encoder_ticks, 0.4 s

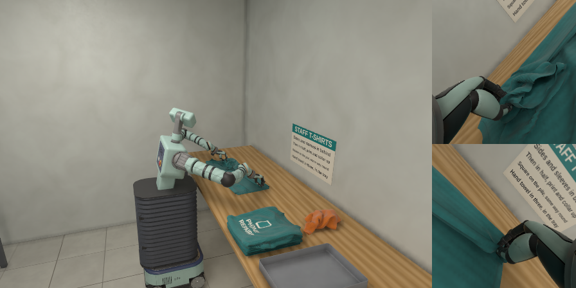R joints 68 64 -62 103 50 -68 89, 635 -229 27, 22 0 -98, 98 -1 22, 0, tips 13 39 102, 17 49 105, 3 46 103. L joints 57 83 -58 127 47 -69 98, 533 272 44, 23 0 -97, -97 0 -23, 0, tips 15 -38 102, 19 -50 105, 4 -48 104. Torso joints 165. Base. Camera -223 -1945 960, 28 91 -31, 95 -30 -1
2825,2773,1342,3215,2622,1276,3056,0,13,39,102,17,49,105,3,46,103,2701,2989,1391,3495,2578,1267,3167,0,15,-38,102,19,-50,105,4,-48,104,165,0,0,2048

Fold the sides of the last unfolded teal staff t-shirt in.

2830,2770,1339,3208,2641,1272,3047,0,14,41,101,17,43,103,3,47,104,2701,2978,1387,3500,2588,1250,3175,0,14,-40,101,17,-44,103,4,-47,104,165,0,0,2048
